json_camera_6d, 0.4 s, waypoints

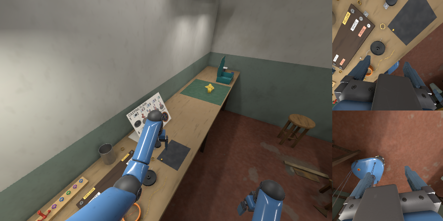R 408 489 667, 0 80 60, 100 1 -1, 94. L -52 213 803, 0 80 60, 100 1 -1, 94. Base. Camera 911, 0 -80 -60
{"right": {"position": [0.408, 0.489, 0.667], "rotation": [0.016, -0.596, 0.803, 1.000, 0.009, -0.013], "gripper": 0.094}, "left": {"position": [-0.052, 0.213, 0.803], "rotation": [0.015, -0.595, 0.803, 1.000, 0.009, -0.012], "gripper": 0.094}, "base": [0.000, 0.000, 0.000]}

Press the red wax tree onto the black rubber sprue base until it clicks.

{"right": {"position": [0.409, 0.489, 0.666], "rotation": [0.016, -0.597, 0.802, 1.000, 0.010, -0.012], "gripper": 0.094}, "left": {"position": [-0.089, 0.228, 0.813], "rotation": [0.015, -0.597, 0.802, 1.000, 0.010, -0.012], "gripper": 0.054}, "base": [0.000, 0.000, 0.000]}
